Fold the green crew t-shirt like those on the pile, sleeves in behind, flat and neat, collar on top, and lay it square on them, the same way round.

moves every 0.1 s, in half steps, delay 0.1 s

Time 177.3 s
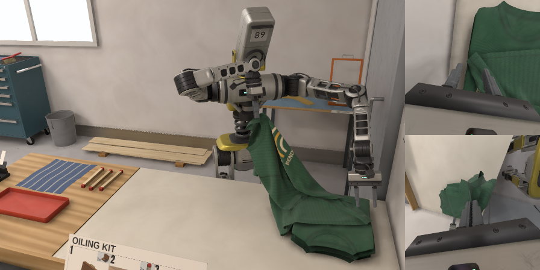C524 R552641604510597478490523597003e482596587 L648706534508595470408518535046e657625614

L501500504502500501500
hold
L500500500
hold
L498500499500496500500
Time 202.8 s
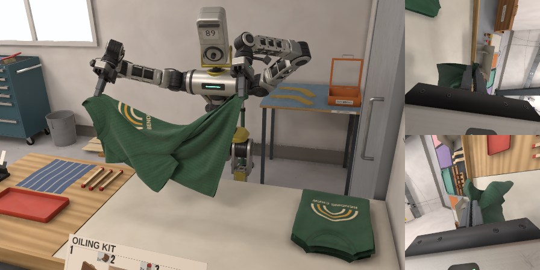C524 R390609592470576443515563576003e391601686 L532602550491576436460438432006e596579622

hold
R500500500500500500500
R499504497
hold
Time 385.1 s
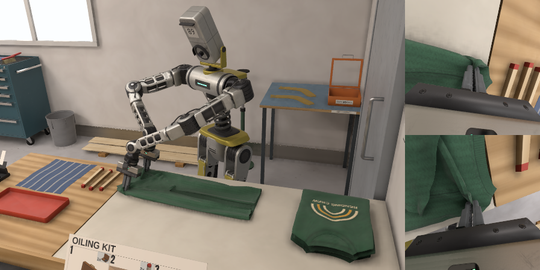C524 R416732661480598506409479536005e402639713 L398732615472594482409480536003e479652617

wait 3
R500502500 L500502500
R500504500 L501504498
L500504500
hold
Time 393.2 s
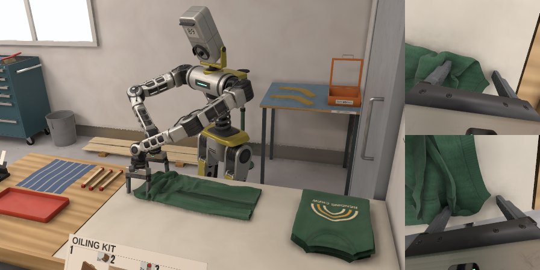C524 R433735653503600497407504537104e404644711 L415734607494596473407504537094e483650611

R497504501500500500488 L500506500501500498489
hold
R497504501500500500492 L500506500500500500493
hold
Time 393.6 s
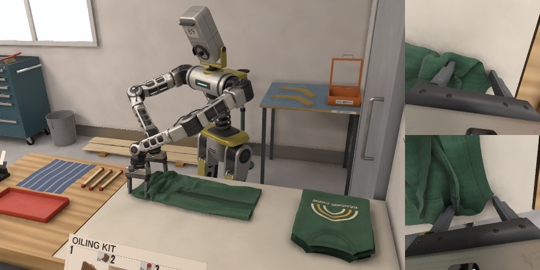C524 R433735653504600496407505536088e404644711 L415735607494596473407505537079e482650611

R497504501500500500492 L501504498499500497493
hold
R497504501500500500492 L500506500501500498493
R497506501501500498500
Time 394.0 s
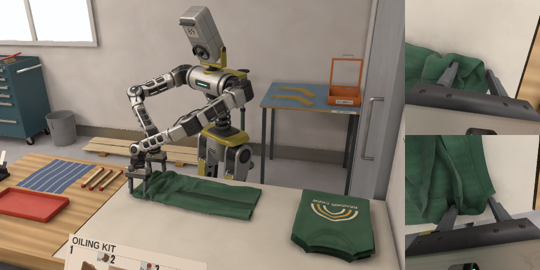C524 R433735653504600496407505536072e403644712 L415734607495596472407506537065e482650612

R498506499501500498492 L500506500499500497493
hold
R500504500499500497492 L500508500499500497493
hold
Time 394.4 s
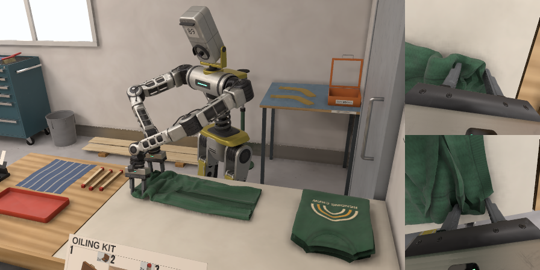C524 R432735653505600496407506536056e403644712 L415734607496596472407507537050e482651613

R497504501499500497492 L500506500499500497493
R497506501 L500506500499500496500
R497506501499500497492 L500506500499498496493
R497506501499500496500 L500506500499498496500
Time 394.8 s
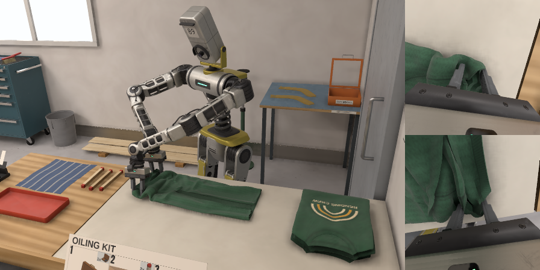C524 R433735653508600495407509536040e403645713 L415734607498596471408509537036e481651614

R497506501499500496492 L500506500498500493493
R497506501498500493500 L500506500498500493500
R499506502496500492491 L500506500497500495492
R499506502 L500506500499500496500
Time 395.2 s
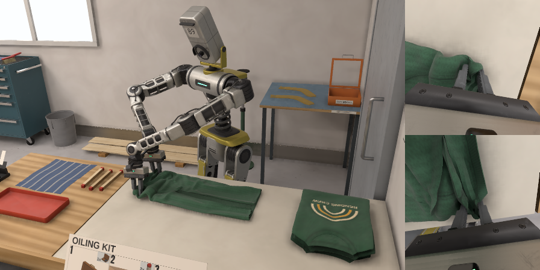C524 R433735653511599493408513536025e403645715 L415734607502595470408514536022e479651618

R499504502501500498491 L501506498499500497493
L501504498
R498506499500500500495 L500504500500500500495
R500504500500500500495 L500506500502500501495
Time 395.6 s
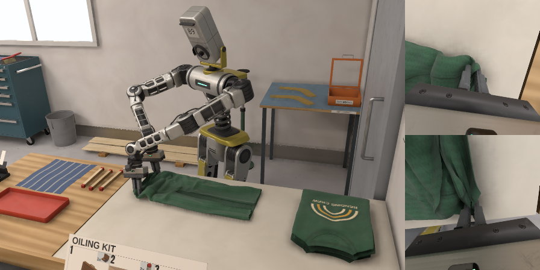C524 R433735653514599492408516536010e402645716 L415734607504595469408516536010e478652620

R499506502 L500506500
hold
L500506500500500500500
hold
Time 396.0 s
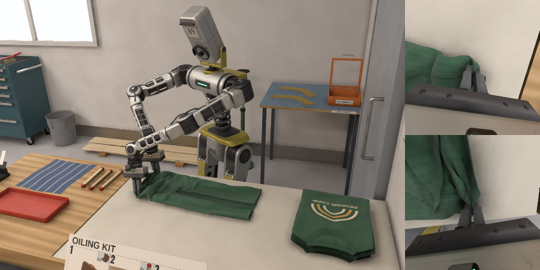C524 R433735653514599492408516536007e402645716 L415734607504595469408516536007e478652619

hold
hold
R498504499 L500502500
R497500501501502503500 L498498499501500503500
R497492501 L498492499
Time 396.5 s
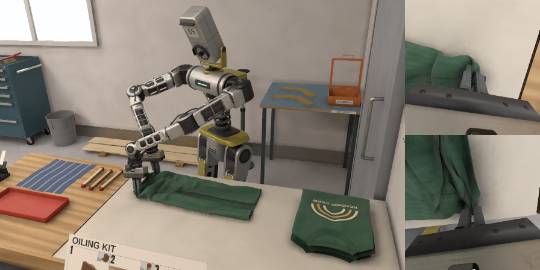C524 R432735653514599492408516536007e402645716 L415734607504595469408516536007e478652619

R497486501503500503500 L498486499501500504500
R496478501503500505500 L496482501501500504500
R497474501503500505500 L496476501503500505500
R497468503503500505500 L496470501503500505500
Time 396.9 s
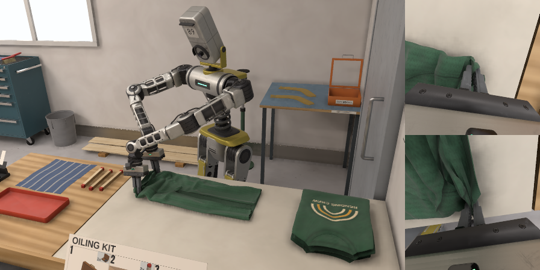C524 R432732653512599494408513537007e402643716 L415732607502595469408514536007e479649616

R495464503503502505500 L496466501503500505500
R495464503 L496464501503500505500
R495462503501500503500 L495462503
R495460503503500505500 L493460502501500503500
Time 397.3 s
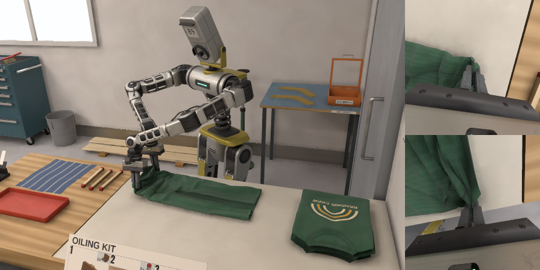C524 R431725654509599495408510537007e401639716 L414724607498596471407509537007e481645610

R496460501 L493460502501500504500
R493460502503500503500 L496460501501500504500
R493458502503500503500 L495460503501500503500
R493458502501500504500 L492458504503500503500
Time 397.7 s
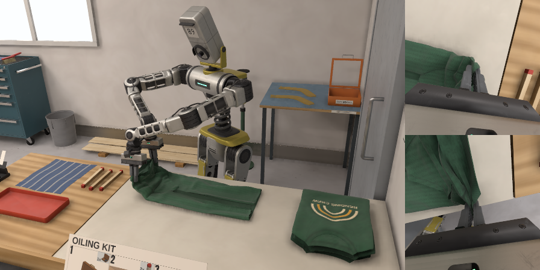C524 R430716654506600496408507537007e400634717 L413716608496596472407507537007e482640607

R495458503501500504500 L493458502
R495458503 L496458501501500503500
R495458503503500503500 L495458503501500504500
R495460503 L496458501501500504500
